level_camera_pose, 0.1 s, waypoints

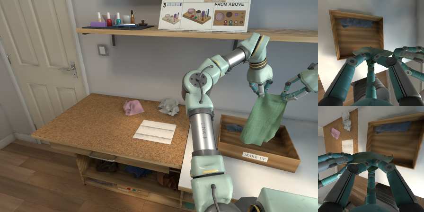R 537 310 675, -38 79 48, 51 61 -60, 0, tips 0 -4 148, 7 4 149, -9 7 149. L 452 311 704, 45 87 21, 87 -48 11, 2, tips 0 9 148, 7 -5 149, -8 -5 149. Base. Camera 666, 0 47 88, 100 -1 0
R634578419462579548551561440000t500500500i500500500m500500500 L613578426545587521587452511002t500500500i500500500m500500500 B500500500

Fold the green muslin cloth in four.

R635582419462579548552561440007t500515492i482490488m519487488 L614582426545587521587452511005t500483491i481512487m519511488 B500499500
